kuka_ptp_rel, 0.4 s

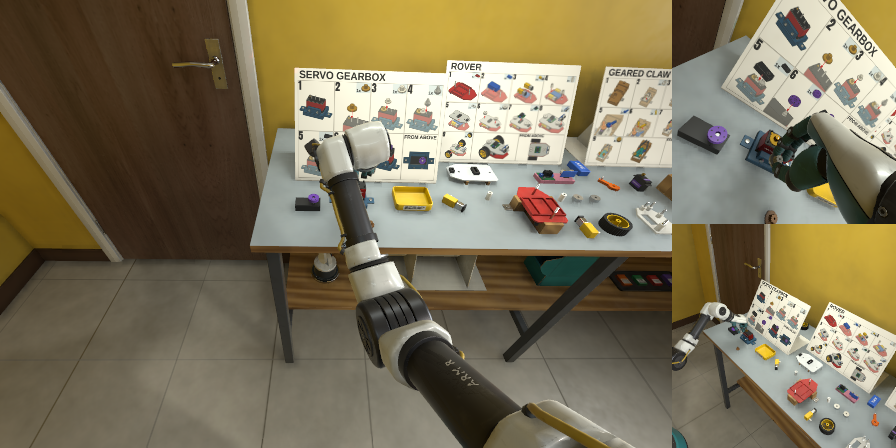R joints 52 5 76 -11 -81 20, 679 -321 883, 8 -4 -100, 91 -41 8, 7, tips 15 35 124, 24 57 125, 7 57 126, -10 40 61, -22 40 56. Torso joints 253. Base. Head -22 38. Camera 130 -36 1353, 65 -29 -70, -37 -93 4

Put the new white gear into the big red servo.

PTP_REL {A1 7.89, A2 1.00, A3 -11.73, A4 -0.93, A5 2.83, A6 2.18}
GRIP(0.0)
